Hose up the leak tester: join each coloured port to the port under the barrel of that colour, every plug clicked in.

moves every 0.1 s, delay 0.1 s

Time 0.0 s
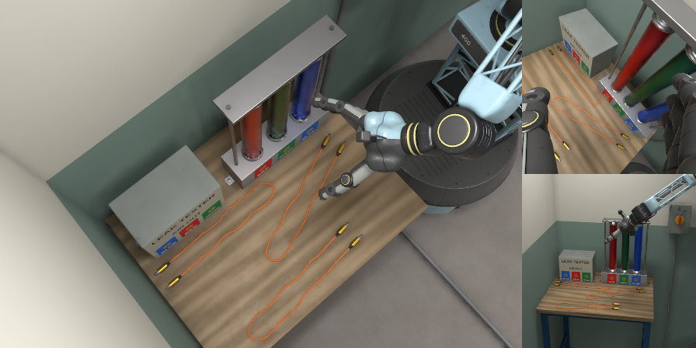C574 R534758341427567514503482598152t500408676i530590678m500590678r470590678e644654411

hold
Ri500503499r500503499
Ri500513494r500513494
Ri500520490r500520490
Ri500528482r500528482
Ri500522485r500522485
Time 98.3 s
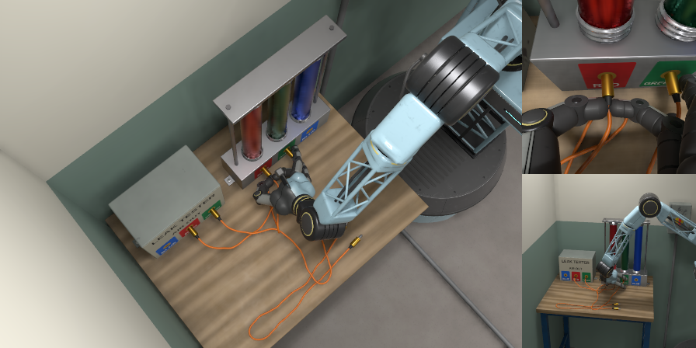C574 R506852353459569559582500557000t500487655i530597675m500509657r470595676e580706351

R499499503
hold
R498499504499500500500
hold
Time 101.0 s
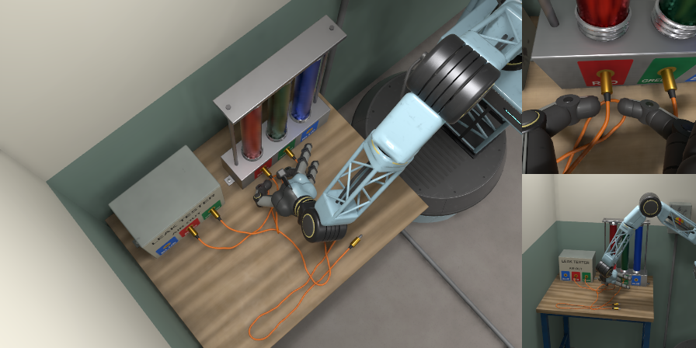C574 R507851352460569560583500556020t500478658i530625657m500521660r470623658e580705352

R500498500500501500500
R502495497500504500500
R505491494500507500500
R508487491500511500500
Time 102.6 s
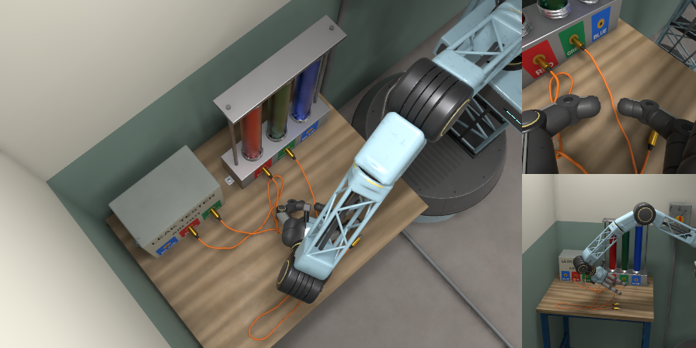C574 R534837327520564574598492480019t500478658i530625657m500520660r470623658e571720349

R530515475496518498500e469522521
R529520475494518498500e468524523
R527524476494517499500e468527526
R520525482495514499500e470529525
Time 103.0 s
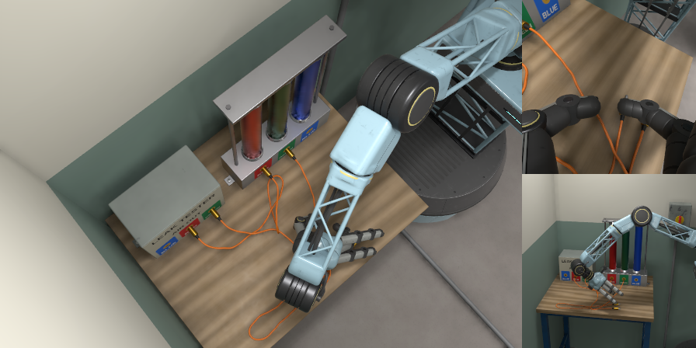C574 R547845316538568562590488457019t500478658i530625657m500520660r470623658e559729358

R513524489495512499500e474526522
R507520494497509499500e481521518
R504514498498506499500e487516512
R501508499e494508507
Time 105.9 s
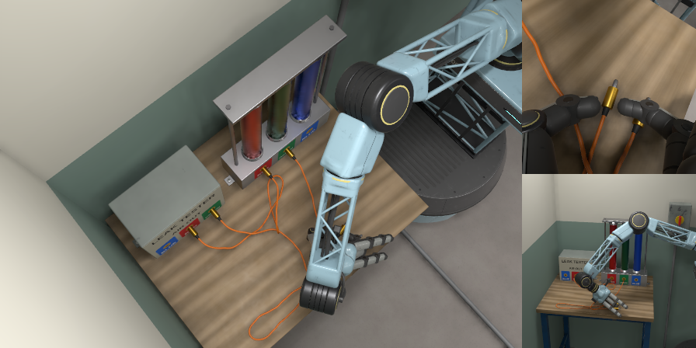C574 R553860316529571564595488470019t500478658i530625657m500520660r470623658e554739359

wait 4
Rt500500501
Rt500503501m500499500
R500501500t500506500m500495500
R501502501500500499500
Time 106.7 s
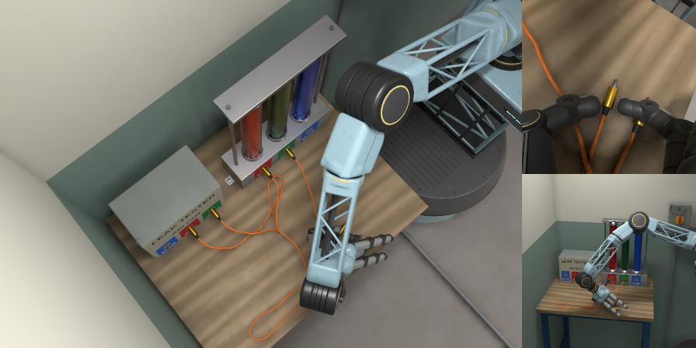C574 R553860316529571564595488470018t500478658i530625657m500520660r470623658e554739359

Rm500495500
R502502500t500504500m500495500
Rt500499500m500495500
Rt500502498m500495498
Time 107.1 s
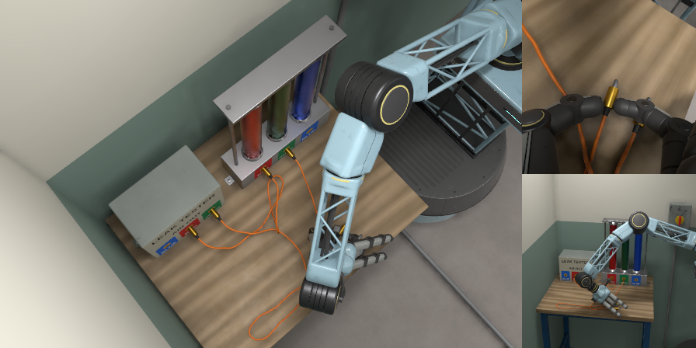C574 R553860316529571564595488470010t500481659i530625657m500514661r470623658e554739359

Rt500503498i500498501m500495497r500499500
Rt500504498i500497502m500495497r500499501
Ri500497502r500499501
Ri500496503r500501499
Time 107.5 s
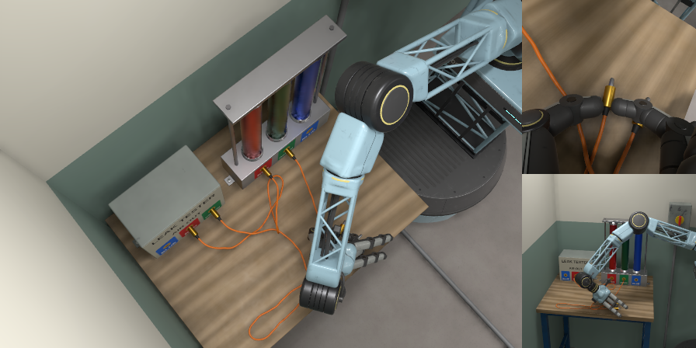C574 R553860316529571564595488470008t500481658i530622659m500513660r470620661e554739359

hold
Ri500497503
R501502500t500504498i500506496m500495497r500505495
Ri500507494
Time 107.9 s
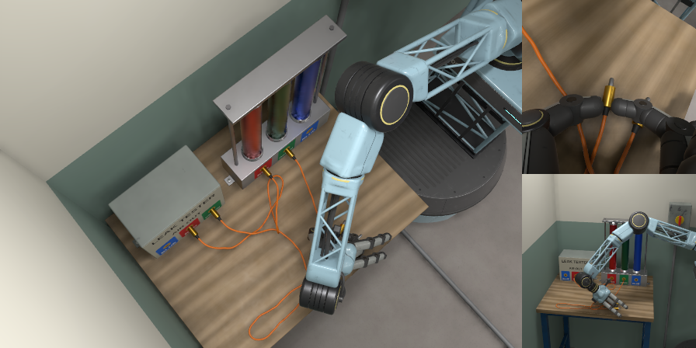C574 R553860316529571564595488470008t500481658i530619661m500513660r470621660e554739360

hold
hold
Rr500501499
hold
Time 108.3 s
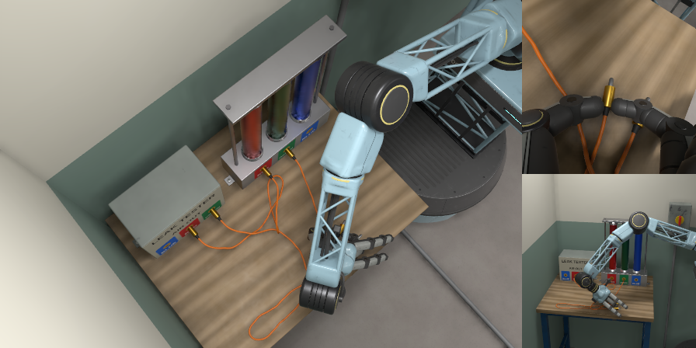C574 R553860316529571564595488470008t500482657i530626655m500513660r470626655e554739360

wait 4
Rt500504498i500497503m500494497r500497503
Rt500513493i500495505m500480488r500495504
Rt500521487i500493506m500469477r500493506
Rt500523485i500493506m500466473r500493506
Rt500524485i500492506r500492506
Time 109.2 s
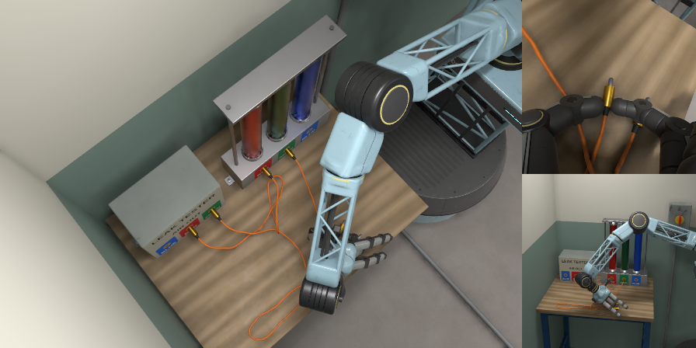C574 R553860316529571564595488470007t500482658i530619661m500513660r470620661e554739360

Rt500524484i500492506m500465472r500492506
Ri500507494r500508494
Ri500511491r500513490
Rr500516486
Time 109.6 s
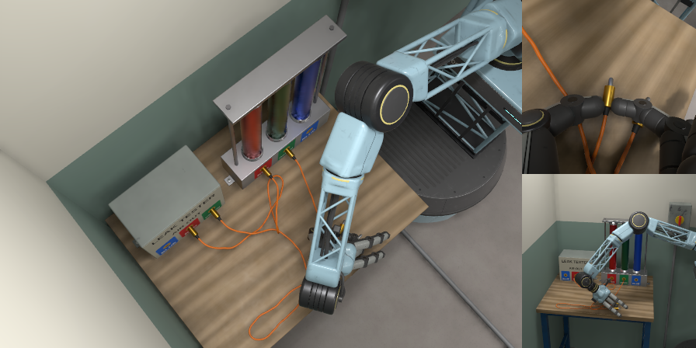C574 R553860316530571564595488470007t500482658i530621660m500513660r470623659e554739360

Rr500506494
Rr500501499
Rr500497503
hold
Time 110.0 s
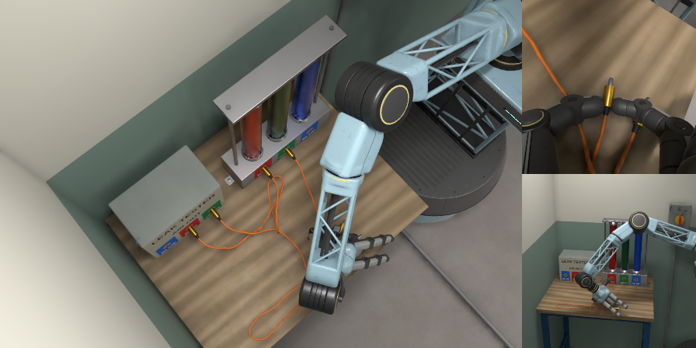C574 R553860316530571564595488470007t500482658i530626656m500513660r470628653e554739360

hold
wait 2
R499493499500498500500
R496483498501496500500
R488474496501492501500
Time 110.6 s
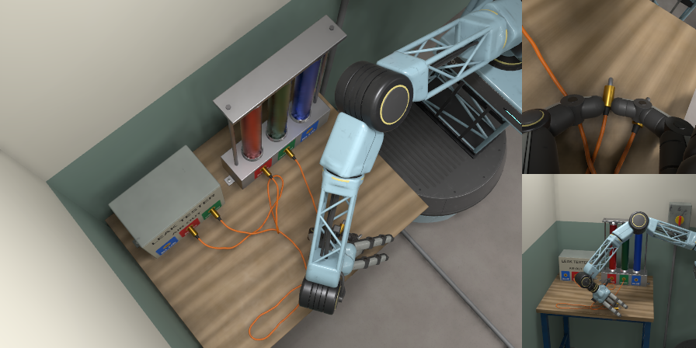C574 R553858316528571564595488471007t500483658i530626656m500513661r470627655e555737359

R479472494502490502500
R468475491503488502500
R460481488504486502500
R455487487505486503500
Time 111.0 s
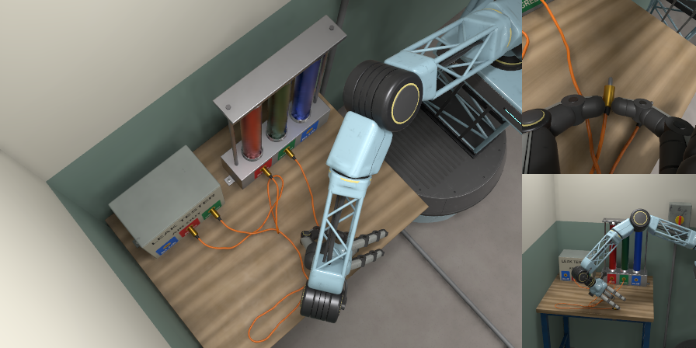C574 R542847313516570570599491486007t500483658i530626656m500513661r470627655e558735355

R454491487505486503500
R453494487504486503500
R452496487503486504500
R452497487502486504500
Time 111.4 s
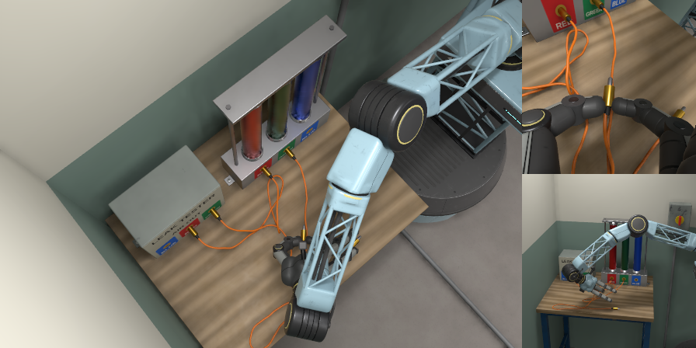C574 R522843307500566575600494505007t500483658i530626656m500513661r470627655e561743348

R453499487502485504500
R452501487501485504500
R452502487499486504500
R452502488498486504500
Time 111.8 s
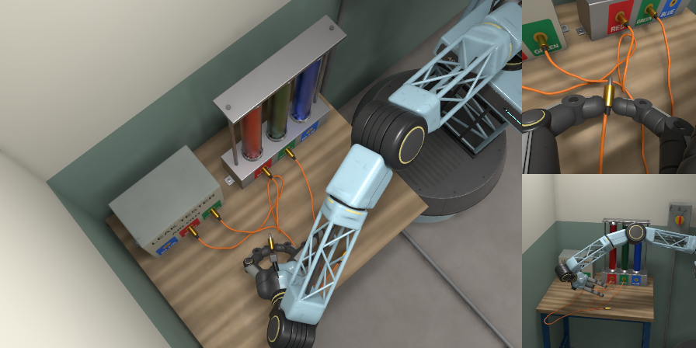C574 R501842301482564575597498525007t500483658i530626656m500513661r470627655e563753342

R451503488498486504500
R452505488497485504500
R452506488496485503500
R451506489496485502500
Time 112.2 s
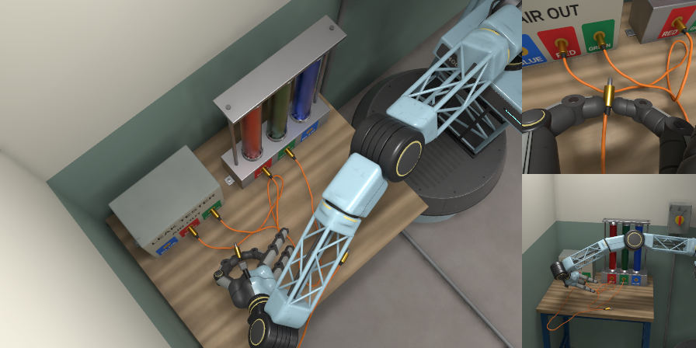C574 R478844295464566566589503545007t500483658i530626656m500513661r470627655e563761340

R451507490495485502500
R451509493495485502500
R453508497496486502500
R460510501496488502500
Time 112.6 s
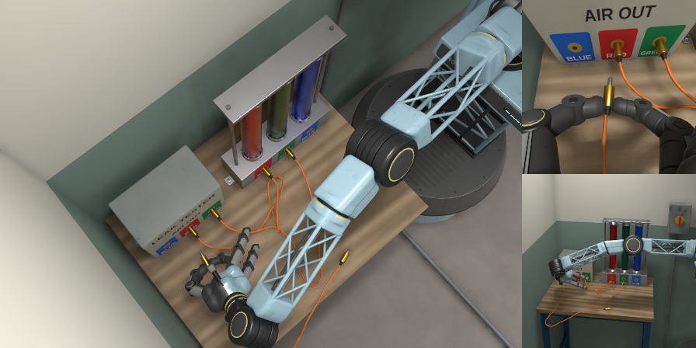C574 R458847291452569554578507562007t500483658i530626656m500513661r470627655e562771341

R469509505497490502500
R478505508498492501500
R487505507498495501500
R494503504
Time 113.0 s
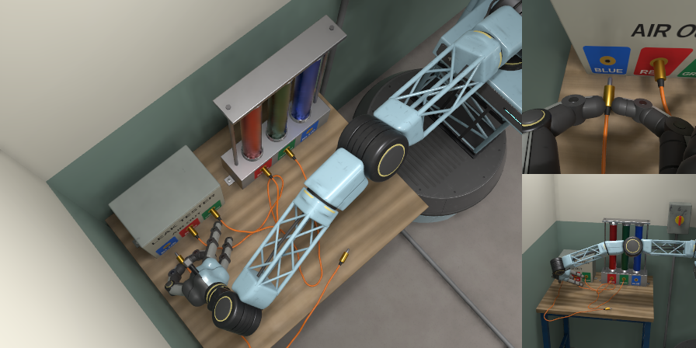C574 R448850293446570547571509569007t500483658i530626656m500513661r470627655e557769346

R498501502
hold
hold
hold
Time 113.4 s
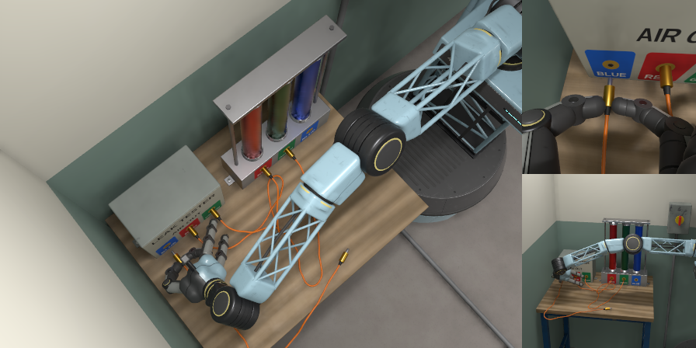C574 R447850294445570546571510570007t500483658i530626656m500513661r470627655e557768347

hold
hold
R499499500
R498498501500501500500
R497498502
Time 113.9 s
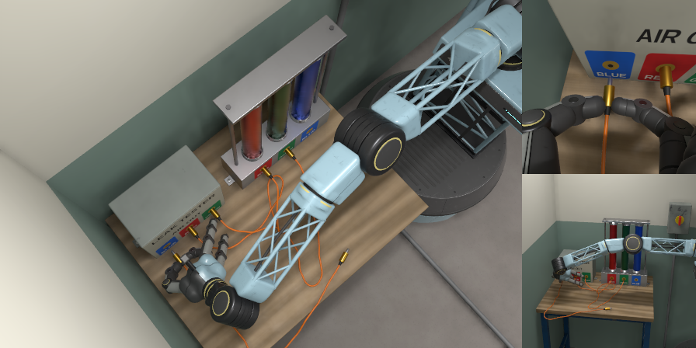C574 R447850294445570546571510570007t500483658i530626656m500513661r470627655e557769347

R496498503500502500500
R496498503500502500500
R497499502
R497498503500501500500
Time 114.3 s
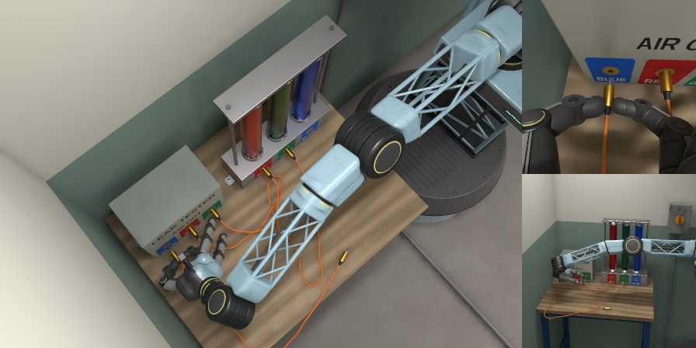C574 R445849295446570547573510568007t500483658i530626656m500513661r470627655e557772346

R497498504
R497499503
R497499503
R497500503
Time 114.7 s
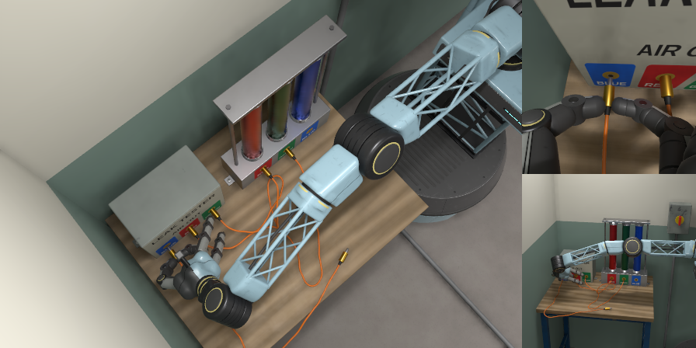C574 R444849296447570547573510567007t500483658i530626656m500513661r470627655e557773347

R497500503
R498500504
R497499504
R496499504
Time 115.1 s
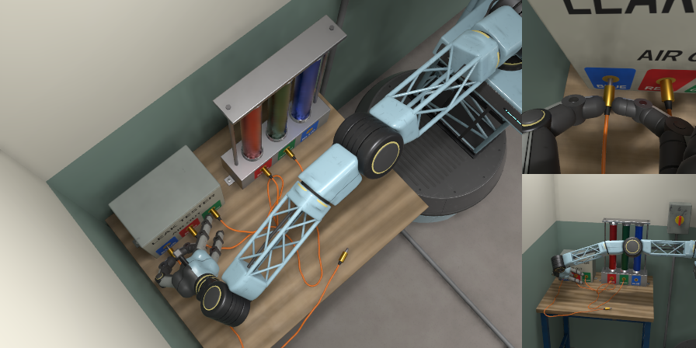C574 R443849297447570547573510567007t500483658i530626656m500513661r470627655e556772347

R497500504
R496499505
R495499505
R495499506
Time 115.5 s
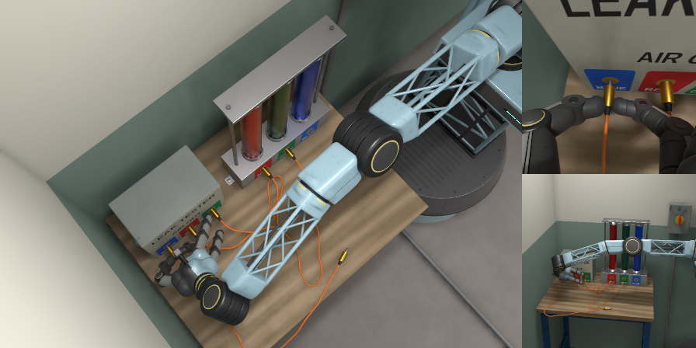C574 R443849298447570547573510568007t500483658i530626656m500513661r470627655e556772348

R496500505
R496499505
hold
hold
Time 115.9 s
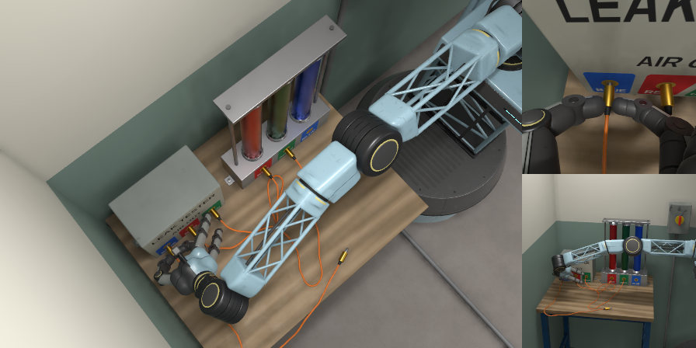C574 R443849298447570547573510568007t500483658i530626656m500513661r470627655e556772348

hold
hold
R498500501t500512492m500479487
R500501498t500501500m500499500
R501501498t500499500m500500501
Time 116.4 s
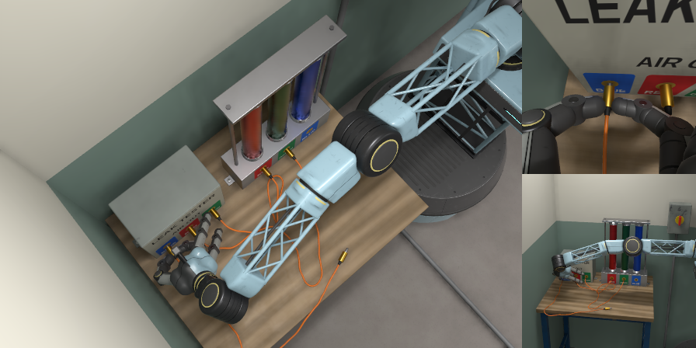C574 R443849298447570548573510567007t500483658i530626656m500513661r470627655e556773348

R501501499m500501500
R502502498497502499500t500498500m500502500
R504505494494503498500t500498500
R505506494493504497500t500495500m500506500
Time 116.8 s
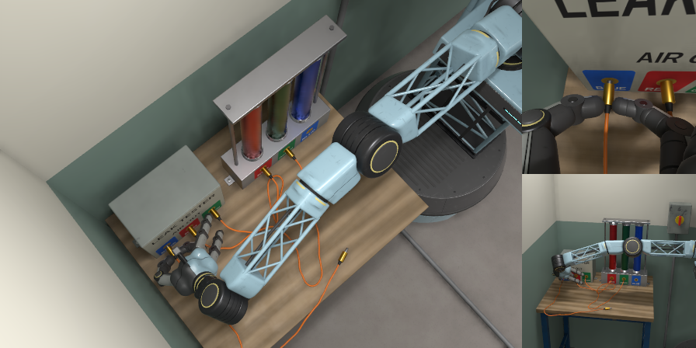C574 R443850297449573546575512565010t500482658i530626656m500515662r470627655e556774347

R505505495494504497500t500497500
R503503498496502498500i500499501m500503499r500499501
R501501500t500500499r500498502
Rt500501500m500499499
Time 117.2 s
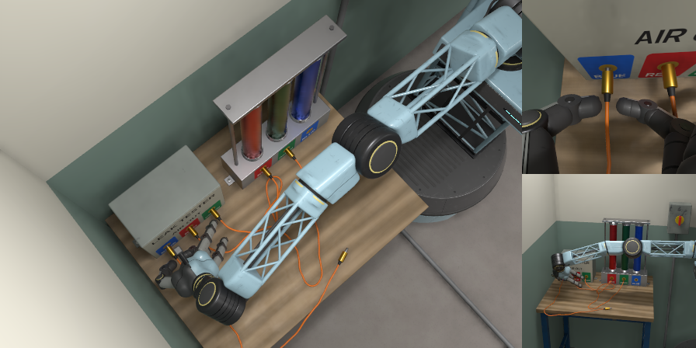C574 R445851296452577543577514562016t500479658i530625656m500519661r470626656e556774348

Rt500501500
hold
hold
Rt500503500m500496500
Rt500505500m500494500
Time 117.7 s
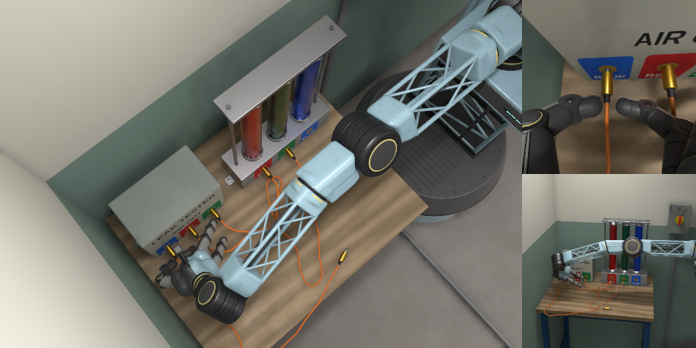C574 R445852296452577543577513562014t500480658i530625657m500518660r470625656e556774348

hold
Rt500504500m500494500
Rt500504500m500494500
Rt500504500m500494500
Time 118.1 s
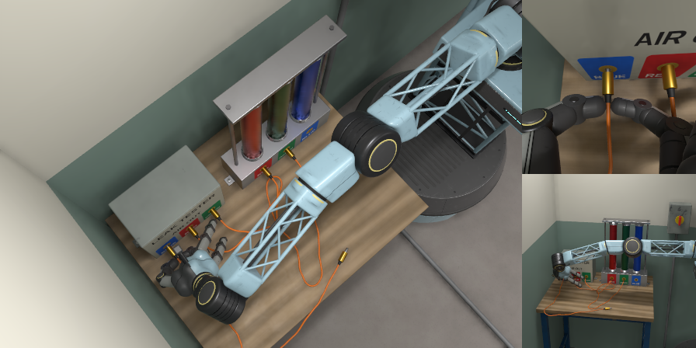C574 R445851296452577543577513562003t500485658i530625657m500511661r470625656e556774348

Rt500500499m500498499
Rt500508495i500498502m500486492r500496503
Rt500516489i500494505m500475482r500493506
Rt500522485i500491508m500467473r500493506
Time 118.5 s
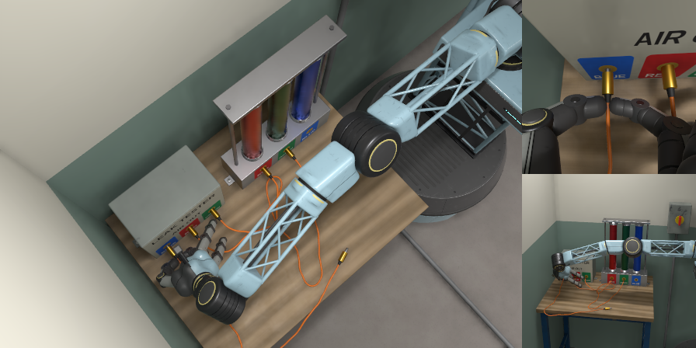C574 R445852296452577543577513562000t500486658i530621660m500508660r470621660e556774348

Ri500491507m500469475r500492506
Ri500492506m500469475r500492506
Rt500518488i500492506m500471478r500492506
Rt500516489i500492505m500474481r500492505
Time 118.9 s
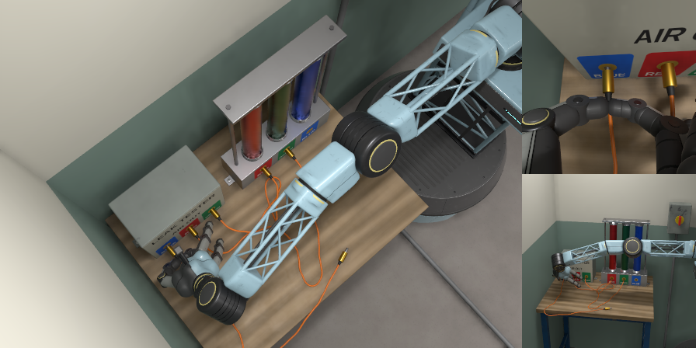C574 R445852295452577543577513562000t500489656i530612667m500506658r470614666e556774348

Rt500514491i500493504m500476484r500492505
Rt500512493i500498501m500479487r500492505
Ri500518486r500514489
Ri500520485r500520484
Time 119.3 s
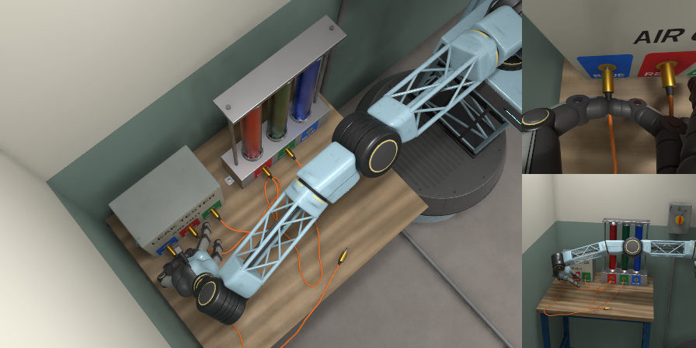C574 R446851295453577543577513562000t500488657i530610668m500506659r470611667e556774348

Rm500479486
Rr500512489
Rr500501499
Rr500497503
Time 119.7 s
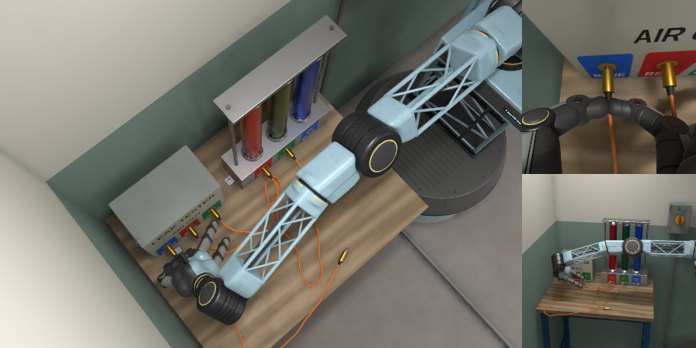C574 R445852295453577543577513562000t500488657i530626656m500506659r470630651e556774348

hold
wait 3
R498499502
R497498502
R496497503499500500500
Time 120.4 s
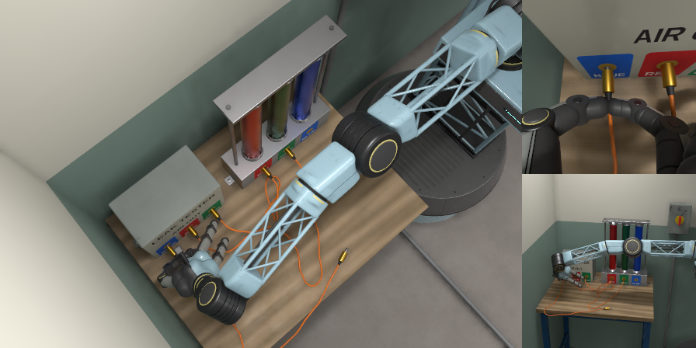C574 R445852295452577543577513562000t500488657i530626655m500506659r470627655e556774348

R495498505
R494498507
R493499509
R492499510
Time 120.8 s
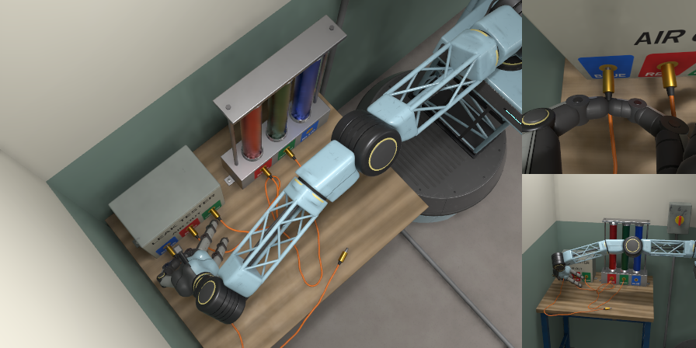C574 R445851295453577542577514562000t500488657i530626655m500507659r470627655e555773349

R491499512r500499501
R489499514
R488498515
R488498514
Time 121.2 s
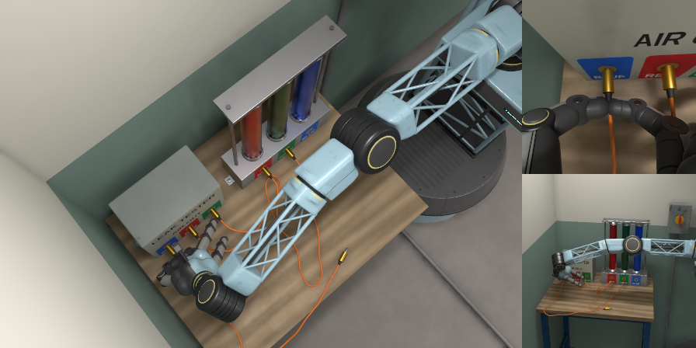C574 R444852296452577542577514562000t500488656i530626655m500506658r470626655e555772350

R488497516
R486497518
R485497519
R484497521
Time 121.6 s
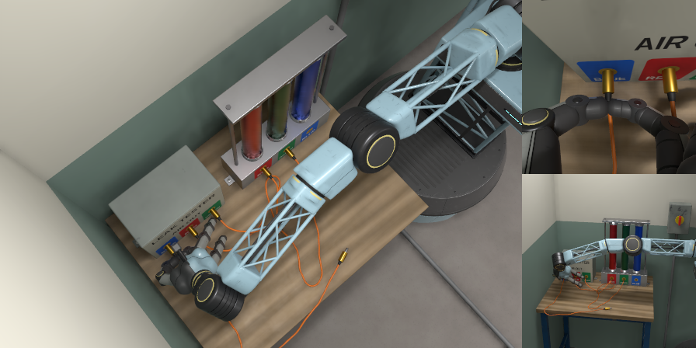C574 R444852297452577542577514562000t500488656i530626655m500506657r470626655e554772350

R482497523
R499499501500500500500 B500500500
R500498501
hold
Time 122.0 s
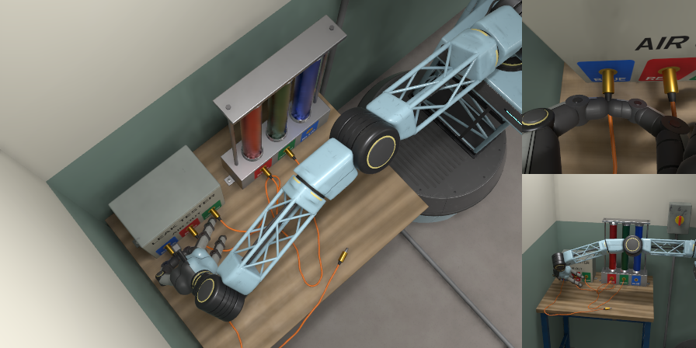C574 R445852296452577542577513562000t500488656i530626656m500506658r470626656e555772349

R497498504
R497499503i500502498
R498499502i500500499
R499498501
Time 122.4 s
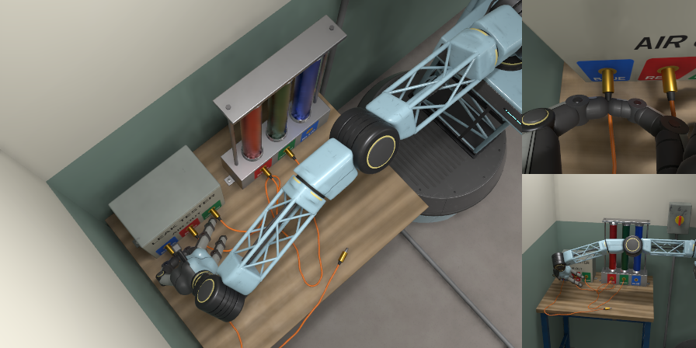C574 R445852296452577542577513562000t500488657i530626655m500506658r470626656e555773349

R500497499i500501499
R501498497
R502498496
R502499495
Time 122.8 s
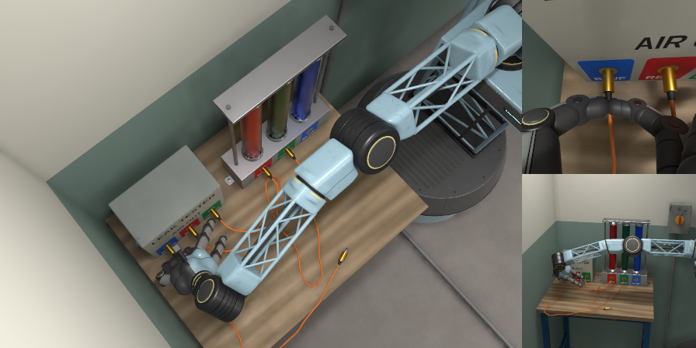C574 R444851296452577542577514562000t500488657i530625657m500506659r470626656e555773349

R502499496500500500500i500501499
hold
hold
R503499496t500497501i500500499m500506501r500498502
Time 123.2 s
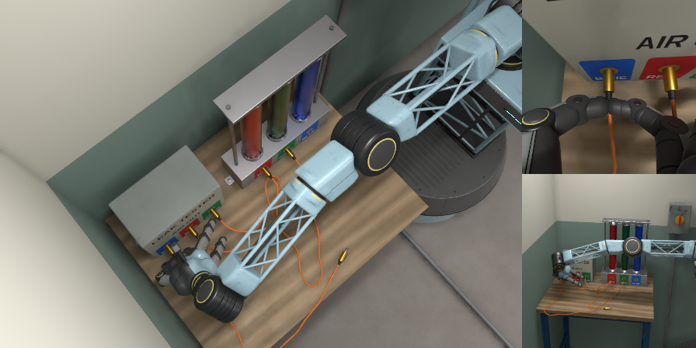C574 R444851296453577542577514562000t500488657i530625657m500506659r470626656e556774348

R503498496t500493501m500511501
R503498497t500488501m500517500
Rt500488499i500502498m500515498
R500499500t500494500i500503497m500506500r500499500
